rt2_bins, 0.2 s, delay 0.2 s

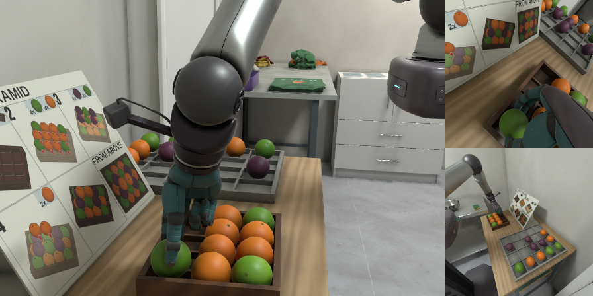R 477 384 904, 7 29 -95, 28 -93 -26, 47, tips 15 16 125, 24 78 125, 7 78 125, -10 43 55, -22 42 51. Base. Camera 306 929 1205, 18 -95 -27, -98 -19 1

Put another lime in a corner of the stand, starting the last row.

0 128 128 128 128 128 128 118 128 123 128 128 132 128 128 132 128 128 128 128 128 128 128 128 128 128
